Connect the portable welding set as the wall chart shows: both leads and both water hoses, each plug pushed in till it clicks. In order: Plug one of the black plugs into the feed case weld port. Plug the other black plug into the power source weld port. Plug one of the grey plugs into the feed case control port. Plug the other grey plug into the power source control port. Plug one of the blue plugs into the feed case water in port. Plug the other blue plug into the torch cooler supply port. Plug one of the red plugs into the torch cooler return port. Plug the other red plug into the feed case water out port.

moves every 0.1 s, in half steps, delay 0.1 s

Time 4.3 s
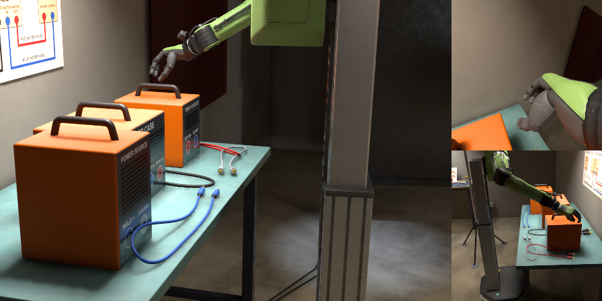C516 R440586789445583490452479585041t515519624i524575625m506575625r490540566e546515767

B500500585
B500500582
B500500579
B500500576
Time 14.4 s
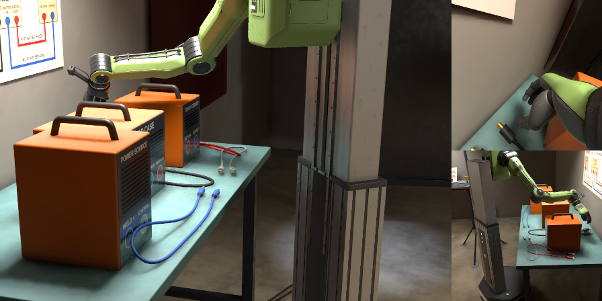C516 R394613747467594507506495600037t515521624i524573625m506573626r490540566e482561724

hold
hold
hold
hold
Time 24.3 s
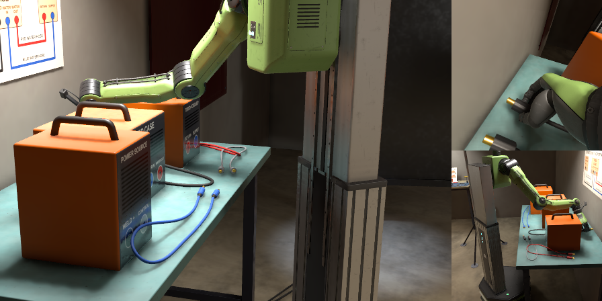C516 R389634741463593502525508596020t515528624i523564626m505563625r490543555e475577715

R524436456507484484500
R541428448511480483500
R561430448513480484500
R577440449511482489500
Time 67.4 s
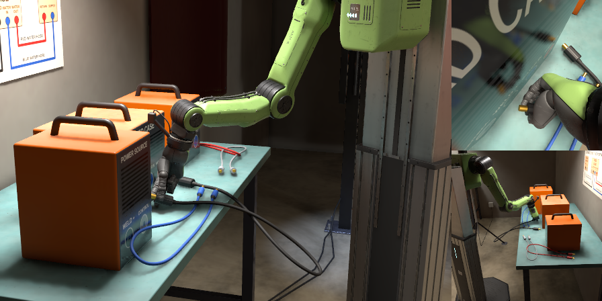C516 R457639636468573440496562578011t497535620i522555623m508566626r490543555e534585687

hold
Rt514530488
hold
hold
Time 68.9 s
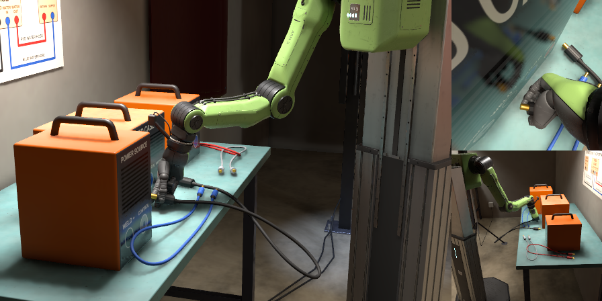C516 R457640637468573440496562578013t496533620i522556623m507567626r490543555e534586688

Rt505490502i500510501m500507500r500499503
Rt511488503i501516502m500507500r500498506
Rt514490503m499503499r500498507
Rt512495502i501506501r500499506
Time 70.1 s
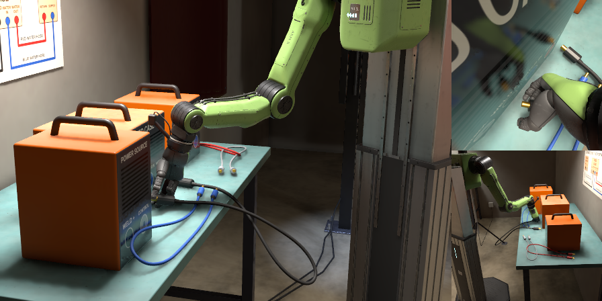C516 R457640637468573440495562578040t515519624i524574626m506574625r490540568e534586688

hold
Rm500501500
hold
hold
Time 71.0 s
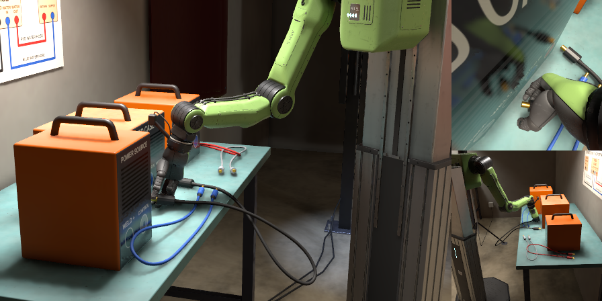C516 R457640637468573440495562578040t515519624i524575626m506574625r490540567e534586688

R508480518500500504500
R511468510501500502500
R516464501
R519464493501500497500m500499499
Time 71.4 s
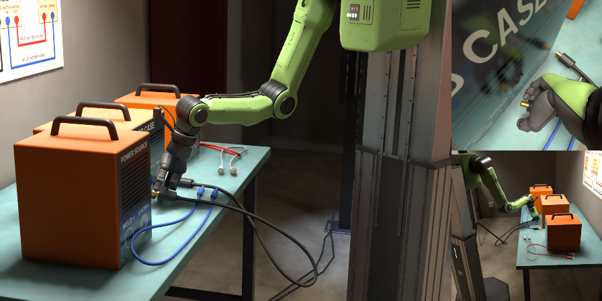C516 R459634640466573440494562578045t515517624i524576626m506578626r490540567e537587692

R522466490
R522468490498500496500m500498500
R521474492
R514482493
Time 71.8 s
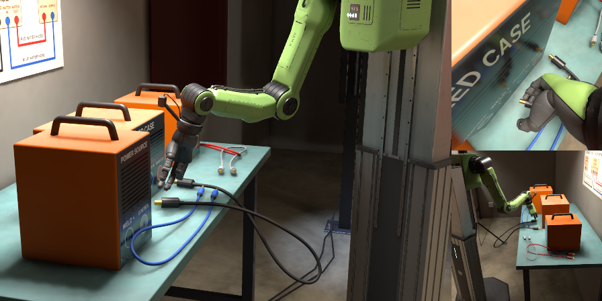C516 R463628639467573440495562578044t515517624i524576626m506577625r490540567e538587692

R507490497
hold
hold
hold
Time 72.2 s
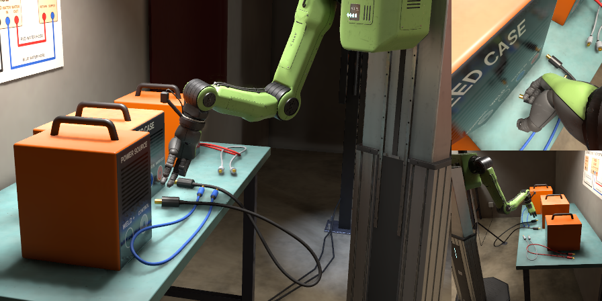C516 R464626638468573440496562578044t515517624i524576626m506576625r490540567e539588691

hold
hold
hold
hold
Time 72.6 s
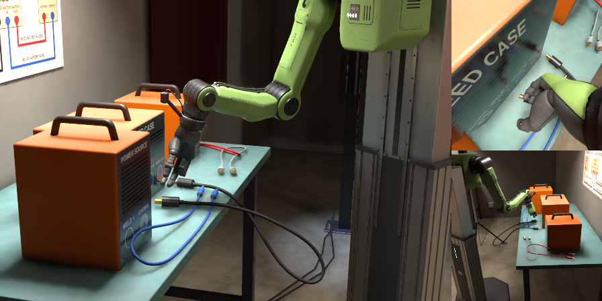C516 R464626638468573440495562578044t515517624i524576626m506576625r490540567e539588691

hold
hold
hold
hold
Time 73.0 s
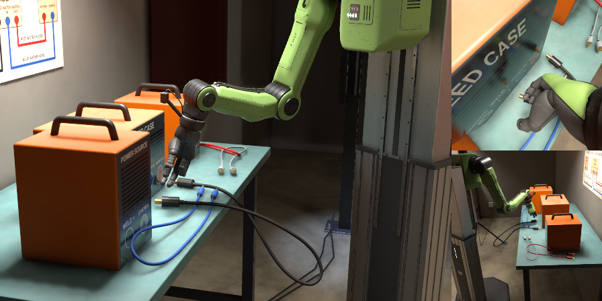C516 R464626638468573440495562578044t515517624i524576626m506576625r490540567e539588691

hold
hold
hold
hold
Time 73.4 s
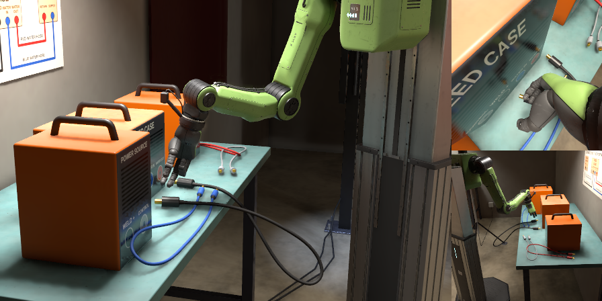C516 R464626638468573440495562578044t515517624i524576626m506576625r490540567e539588691

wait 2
B500500502
B500500512
B500500530
R501500497 B500500546
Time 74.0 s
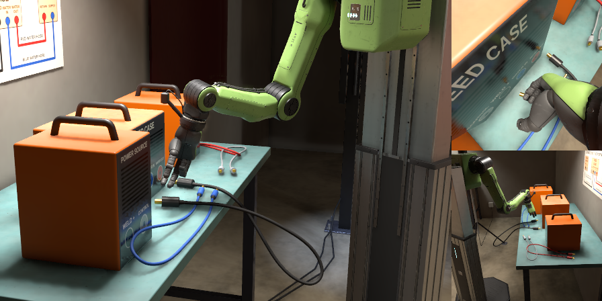C516 R465626635469573439494563578044t515517624i524576626m506576625r490540567e539588691

B501500551
B501500543
R500500500500500500500 B501500527
B499500513
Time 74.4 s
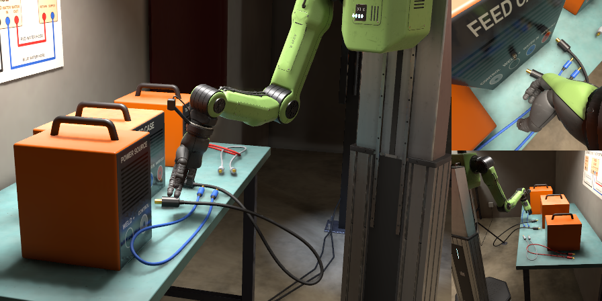C516 R472626616477573435484562576044t515517624i524576626m506576625r490540567e537588681

R501500504 B495500513
B490500527
R502498499 B485499541
R503498497 B480499552
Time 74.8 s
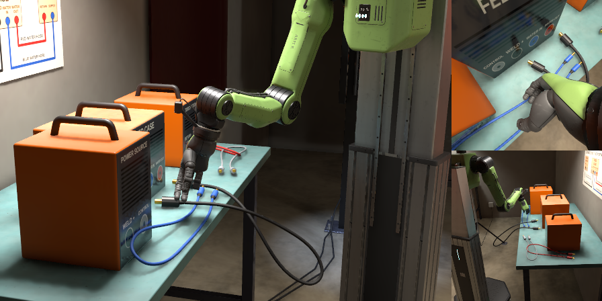C516 R480627607483573433477563574044t515517624i524576626m506576625r490540567e539588677

B476499560
B475499564
R500498502 B474499567
B475499566
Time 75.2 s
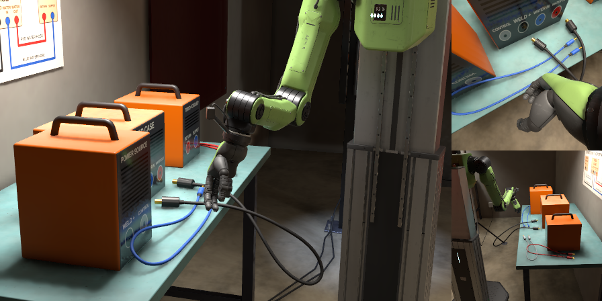C516 R499626594495573432464563569044t515517624i524576626m506576625r490540567e544588673

B477499561
B481499553
B485500541
R498502500 B491500527
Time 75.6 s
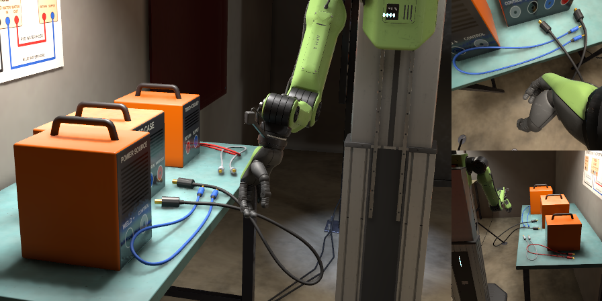C516 R520626584507573432453563562044t515517624i524576626m506576625r490540567e551588670

R498502500 B496500514
R498502500 B500500512
B501500518
B500500522
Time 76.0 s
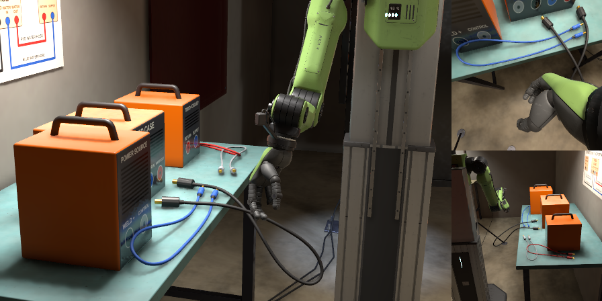C516 R524626582510573432450563560044t515517624i524576626m506576625r490540567e552588669

B500500515
hold
hold
hold
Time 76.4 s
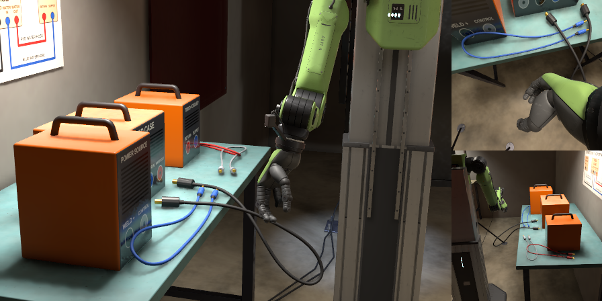C516 R529626578512573433448563558044t515517624i524576626m506576625r490540567e554588667

hold
hold
hold
E495498
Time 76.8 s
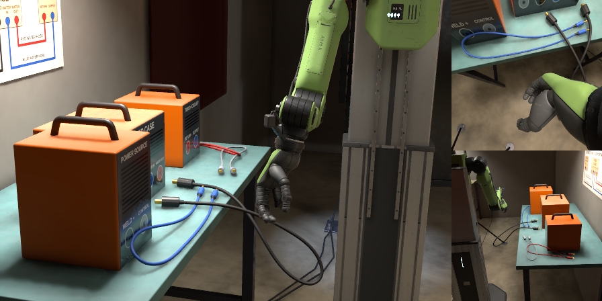C516 R529626578512573433448563558044t515517624i524576626m506576625r490540567e554588667

E479494
E454487
E424478
E396470
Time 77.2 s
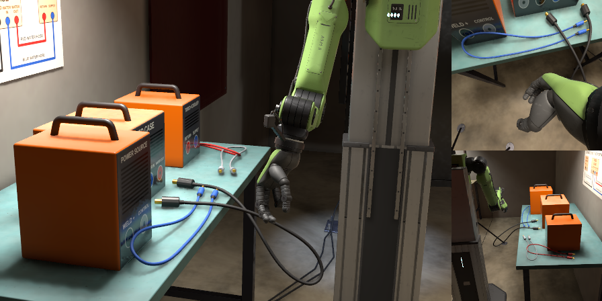C516 R528626578512573433448563558044t515517624i524576626m506576625r490540567e554588667

E370463
E351457
E336453
E329451
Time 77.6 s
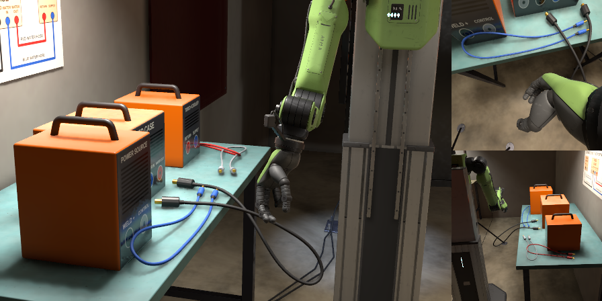C516 R528626578512573433448563558044t515517624i524576626m506576625r490540567e554588667

E327450
E333452
E345455
E364461
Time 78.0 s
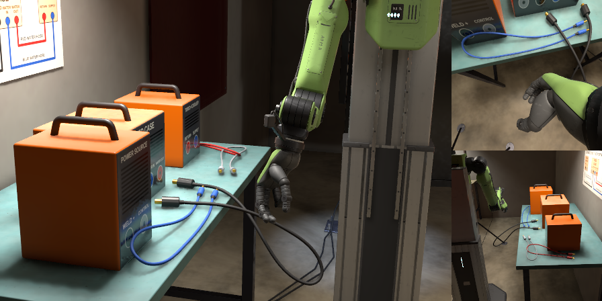C516 R528626578512573433448563558044t515517624i524576626m506576625r490540567e554588667

E387468
E416476
E447485
hold
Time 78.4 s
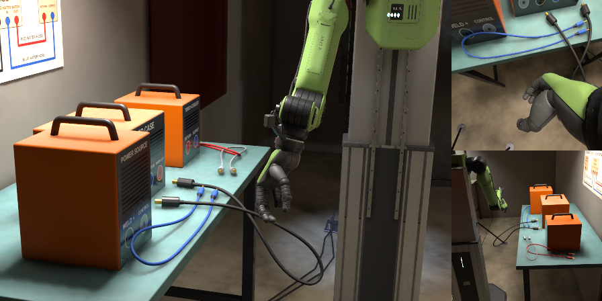C516 R528626578512573433448563558044t515517624i524576626m506576625r490540567e554588667

hold
hold
hold
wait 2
R479500526506506503500t500501500i500498500m500498500
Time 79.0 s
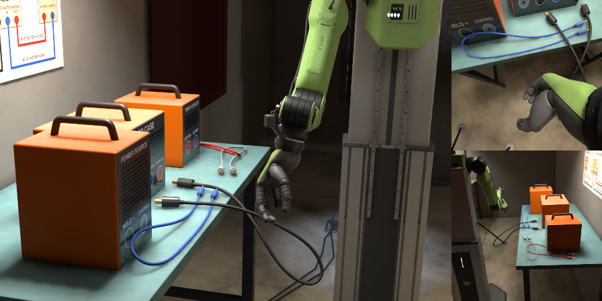C516 R528626578512573433448563558044t515517624i524576626m506576625r490540567e554588667

R458502555513514507500t500504500r500500499
R438502581517520510500t501514498i500493499m500494498r500500497
R428500594521524512500t500503500i500498500m500498500r500500499
R424502601524526514500t500498500r500500501
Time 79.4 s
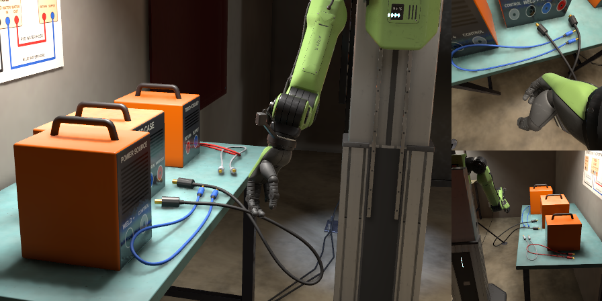C516 R520627589503578438451556567035t515523624i524573625m506573625r490540565e548587672

R427504602524526516500t500494501m500502501
R429504602522524518500
R429504606522522518500
R431500608520522520500
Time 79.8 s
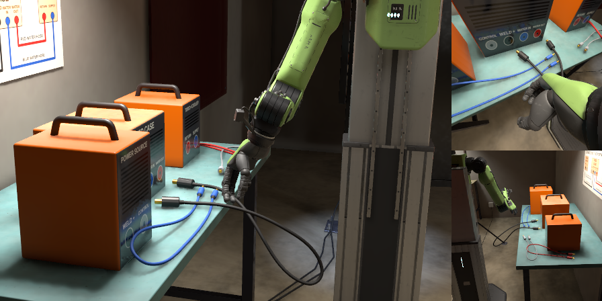C516 R505628610484587452459538583037t515521624i524573626m506573625r490540566e538585683

R433496606520524520500
R433496606524526520500
R434500600526526517500
R449514572523524510500
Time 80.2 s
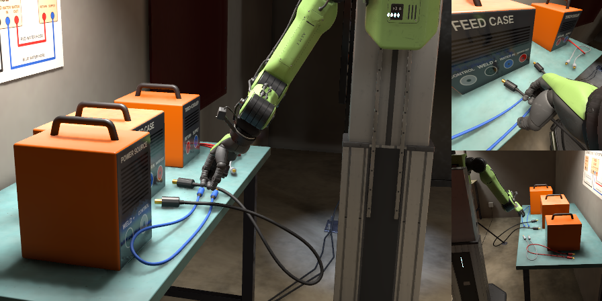C516 R490628634465589471471519594038t515520624i524573626m506573625r490540566e529580694

R468526540518522500500
R486520516512514497500
R496506504
hold
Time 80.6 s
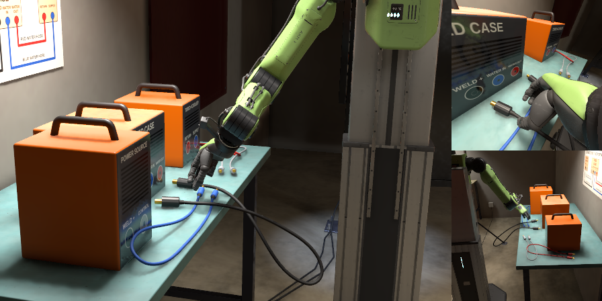C516 R482632645459591489484505599038t515520624i524573626m506573625r490540566e526578693

hold
hold
hold
R487506495502502500500
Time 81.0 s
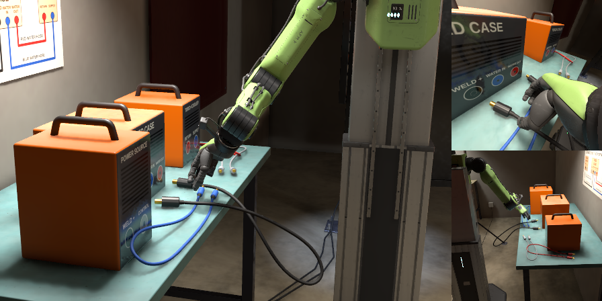C516 R482632645459591489484505599038t515520624i524573626m506573625r490540566e526578693

R473514495504504498500
R461522492506506495500
R457528493506506495500
R457534495505506493500
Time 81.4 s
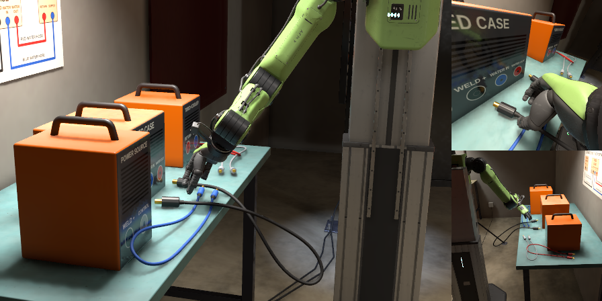C516 R477635644460592493487502599038t515520624i524573626m506573625r490540566e525578688

R464536498503506494500
R478532498501506494500
R490526499
R498514500
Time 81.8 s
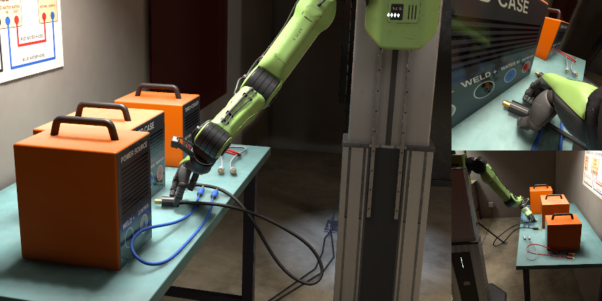C516 R470642644465593497492500600038t515520624i524573626m506573625r490540566e524577679

R500506502500500500500
hold
hold
R502502498t500505500i500495500m500497501
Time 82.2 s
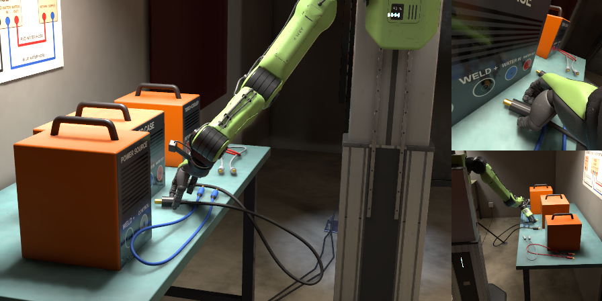C516 R469644644465594497492500600037t515520624i524573626m506572625r490540566e524577678

Rm500496501
Rt500505500i500494500
Rt500504500i500494500m500495500
Rt500504500i500494500m500495500
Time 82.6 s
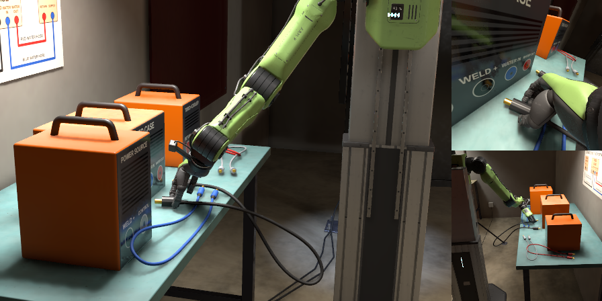C516 R469644644465594497492500600028t515525624i524567626m506569625r490540566e524577678

Rt500499500i500499500m500495500
Rm500495500
Rm500495500
Rt500501500i500498500m499500500
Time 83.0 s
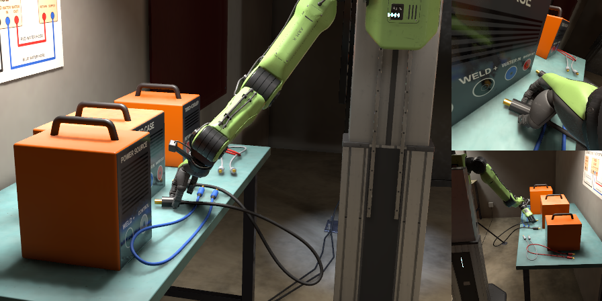C516 R469644644465594497492500600025t515524624i524565626m507564625r490540566e524577678

Rt501516496i499492498m499495498r500500499
Rt503531490i498485495m499488495r500500497
Rt504539483i497480492m499483492
Rt504537484m499483492r500500497
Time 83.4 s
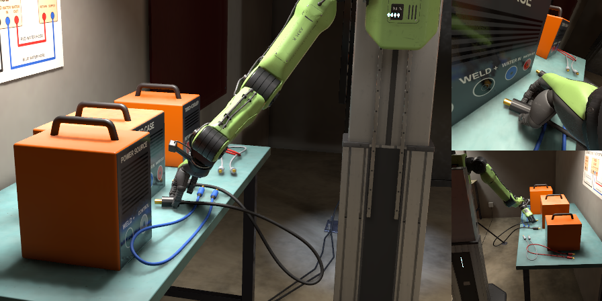C516 R469644644465594497492500600020t515528624i524563626m506563625r490541564e524577678

Ri497479492m499482492r500500497
hold
Rr500500497
hold
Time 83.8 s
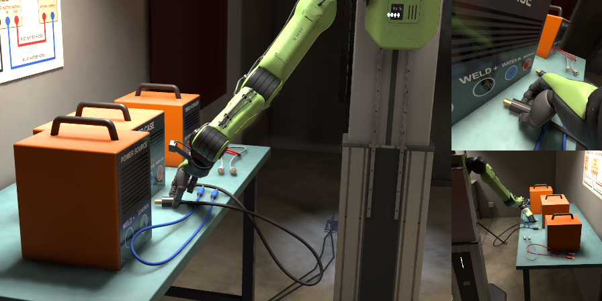C516 R469644644465594497492500600020t515528624i524563625m506563625r490541561e524577678

R500500498t505537483r500501497
R498490496500502500500
R493478493502506502500
R484468486502514502500t503530488i497483493m499485493r500501498
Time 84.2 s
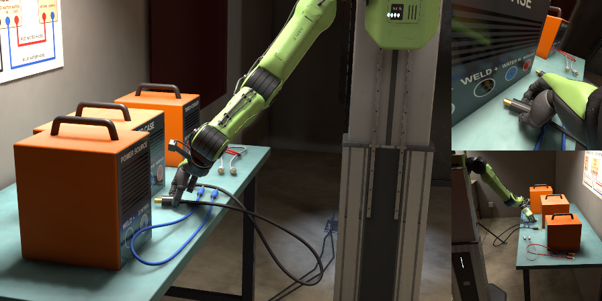C516 R469643643465594498493500600020t515528624i524563626m506563625r490541557e524576678

R480468480502522500500t503526490i497484494m500487494
R479472476502526498500t504530488i497483494m500485493r500501499
R485478473502526496500t505534486i497481493m499483492
R491482475501526494500t505538483i497480492m498482491r500501500
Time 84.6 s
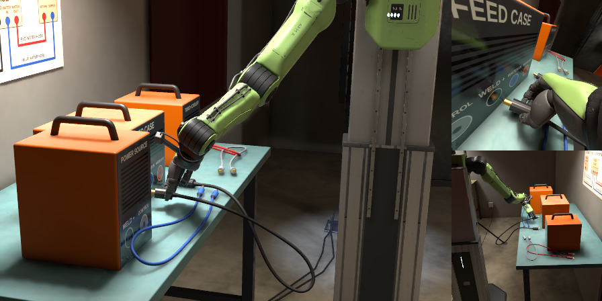C516 R465636639466594506511498599020t514528624i524563625m507563625r490543556e521571665

R498484478501526492500
R500486482501520494500
R502490486500514496500
R503494494
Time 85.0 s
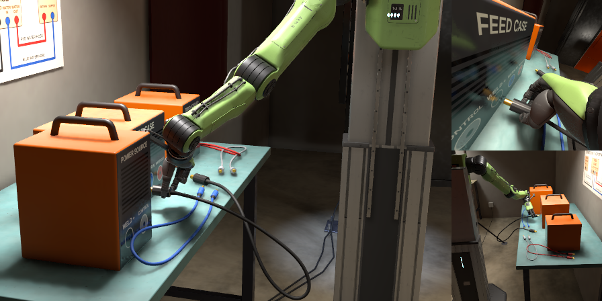C516 R464634635471595511525496597020t514528624i524563625m505563625r490543556e519566656

R502496498500502498500
hold
hold
hold
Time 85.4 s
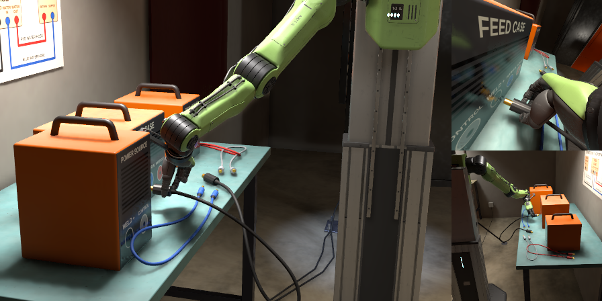C516 R465633635472595512527496596020t514528624i524563625m505563625r490543556e519564653

hold
hold
R502500500
hold
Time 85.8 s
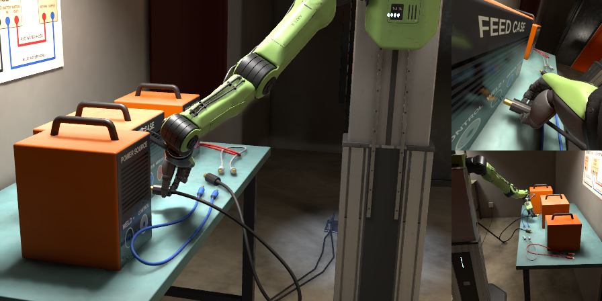C516 R465633635472595512527496596020t514528624i524563625m505563625r490543556e519564653

hold
hold
hold
hold
R488508505496500504500
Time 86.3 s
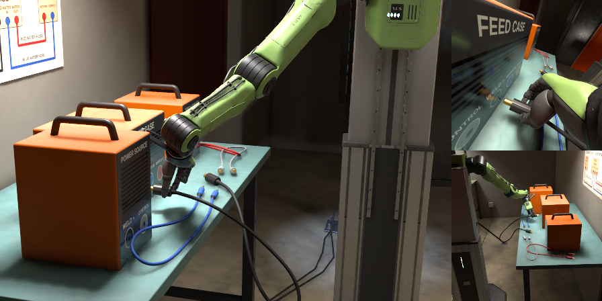C516 R465633635472595512527496596020t514528624i524563625m505563625r490543556e519564654

R481514510495498509500
R485510508495500507500
R494502501
R498498498498500500500
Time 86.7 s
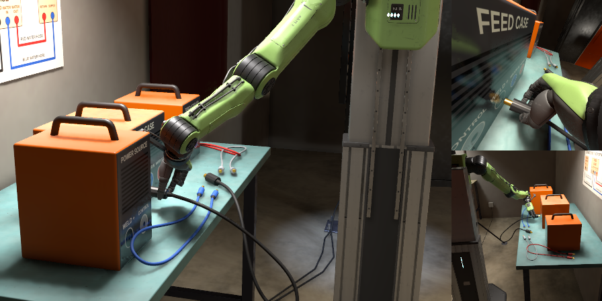C516 R462635636468594509527500596020t514528624i524563625m505563625r490543556e519565655

hold
hold
R498498500
R494494499
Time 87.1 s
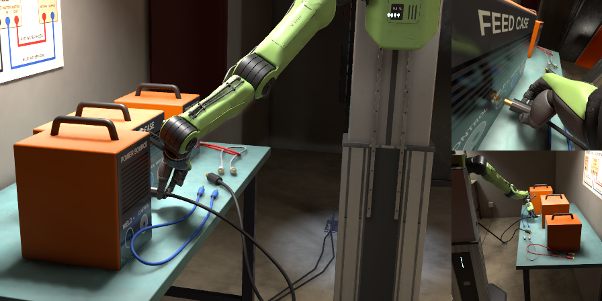C516 R462635636468594509526500596020t514528624i524563625m505563625r490543556e518565655

R492494499
R492496501498500500500
R492498501
R492498501
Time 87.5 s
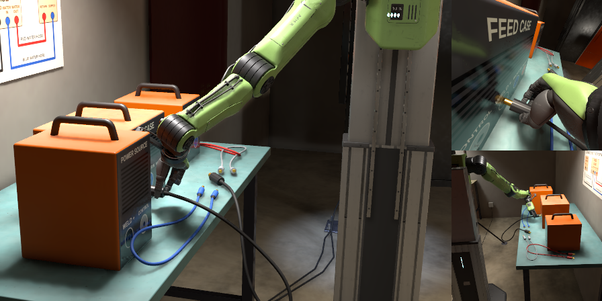C516 R460635636467594509526500596020t514528624i524563625m505563625r490543556e518564655

R494498501
Rt507537484i497479492m500481491
hold
hold
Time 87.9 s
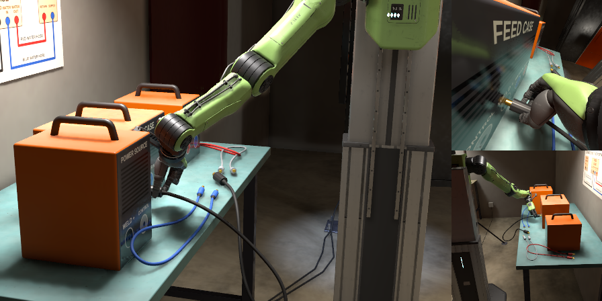C516 R459634636468594508526501596020t515528624i524563625m505562625r490543556e517563654

hold
hold
hold
R500496498
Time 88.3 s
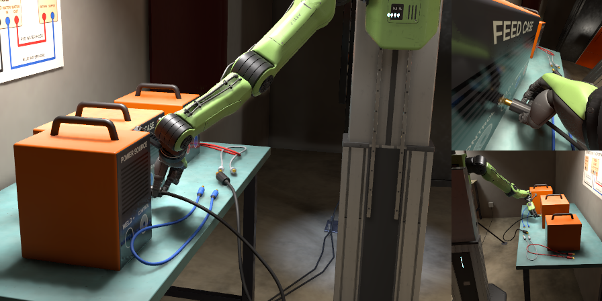C516 R459634636468594508526501596020t515528624i524562625m506562625r490543556e517563654

R500494498
R498492498
R496492498
R490492499498500500500
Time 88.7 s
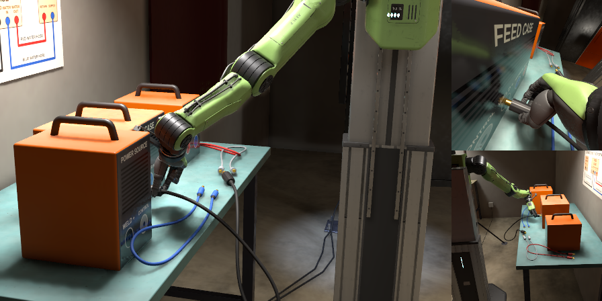C516 R459634636468594508526501596020t515528624i524563625m506562625r490543556e517563654

R482492502
hold
hold
Rt504538483m500483491
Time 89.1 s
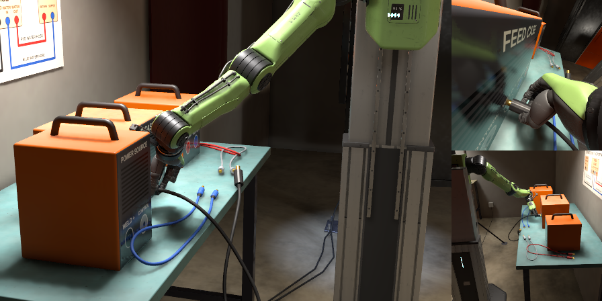C516 R457633636468595508526501596020t516528624i524563626m505562625r490543556e516561653

hold
hold
R494496499498498502500
hold
